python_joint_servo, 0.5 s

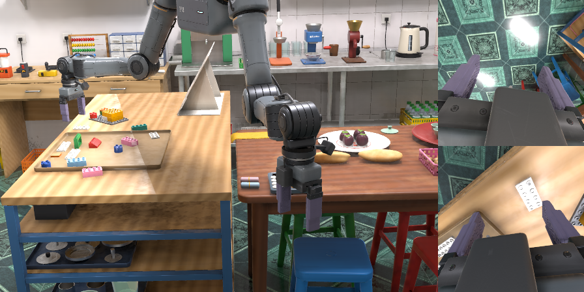R joints 12 17 51 71 6 -91 -6, 336 -663 920, 0 -1 -100, -79 -61 1, 94. L joints 6 22 66 81 13 -104 -81, 203 737 1000, 0 0 -100, 0 -100 0, 94. Torso joints 612. Base. Camera 852 1653 1527, -43 -85 -31, -89 46 -3
right.servo_j([0.210, 0.292, 0.892, 1.247, 0.097, -1.597, -0.105])
right.gripper.move(0.094)
left.servo_j([0.105, 0.385, 1.160, 1.411, 0.220, -1.811, -1.405])
left.gripper.move(0.094)
torso.move(0.612)
base.move(0.000, 0.000, 0.000)

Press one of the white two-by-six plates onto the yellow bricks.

right.servo_j([0.124, 0.121, 0.695, 1.498, 0.096, -1.670, -0.065])
